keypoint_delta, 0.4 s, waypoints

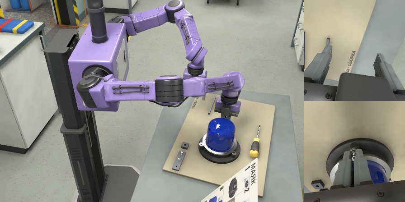R 277 946 1033, -7 98 -16, 92 0 -39, 8. L 161 885 1178, 0 100 0, -96 0 26, 78. Base. Camera 1864, -2 61 79, 100 3 0

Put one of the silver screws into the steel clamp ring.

R502505500506500497492500503 L500500500 B500500500
